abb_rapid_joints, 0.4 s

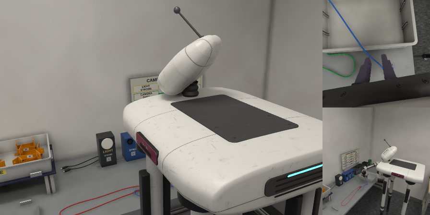R joints 75 106 -94 133 84 -100 137, 587 -162 108, 0 -48 -88, -99 -13 8, 25. Torso joints 604. Base. Camera -586 420 838, 87 -37 -32, -40 -92 -3
MoveAbsJ [75.5,106.1,-93.7,132.7,84.0,-100.3,137.3], vmax, fine, tool0;
g_MoveTo 25.5;
Set_torso [604.1];
Set_base [0.0,0.0,0.0];

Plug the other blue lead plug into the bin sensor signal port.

MoveAbsJ [68.8,106.9,-99.6,134.5,91.4,-99.3,159.7], vmax, fine, tool0;
Set_base [-0.1,0.1,0.0];
